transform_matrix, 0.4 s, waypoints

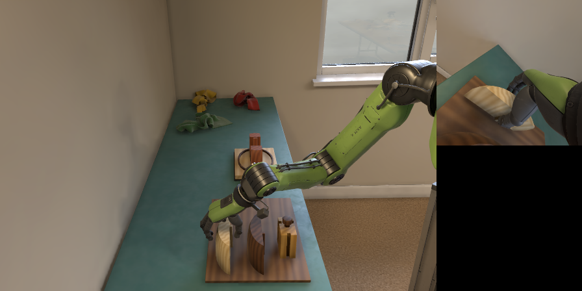R 473 -418 862, -12 -17 -98, 82 -58 0, 58, tips 15 10 125, 24 83 125, 7 84 125, -10 40 66. Base. Camera 910 276 1547, -47 -76 -44, -84 55 -4
matrix: 0.563 0.818 -0.119 0.473 0.801 -0.575 -0.166 -0.418 -0.204 -0.002 -0.979 0.862; gripper: 0.058; thumb: 0.015 0.010 0.125; index: 0.024 0.083 0.125; middle: 0.007 0.084 0.125; ring: -0.010 0.040 0.066
base: 0.000 0.000 0.000

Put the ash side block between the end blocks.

matrix: 0.563 0.818 -0.118 0.473 0.801 -0.575 -0.166 -0.418 -0.204 -0.001 -0.979 0.863; gripper: 0.054; thumb: 0.015 0.013 0.125; index: 0.024 0.080 0.125; middle: 0.007 0.081 0.125; ring: -0.010 0.040 0.065
